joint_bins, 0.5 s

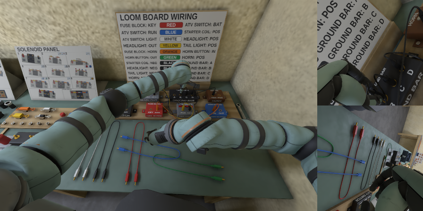R joints 70 30 -66 128 67 -76 -14, 347 90 146, 71 26 -65, -54 80 -27, 12, tips 14 22 90, 14 57 91, 6 36 63. L joints 75 17 -54 55 58 -80 69, 663 33 78, 1 5 -100, -100 7 -1, 2, tips 13 -28 105, 14 -47 106, 5 -38 52. Torso joints 278. Base. Head 14 43. Camera 121 20 545, 64 18 -74, 24 -97 -2

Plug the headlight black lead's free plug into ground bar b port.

128 128 128 128 128 128 128 38 128 128 128 128 128 128 128 128 128 120 133 125 160 129 106 154 0 128 128 128 128 128 128 128 128 128 128 128 128 128 128 128
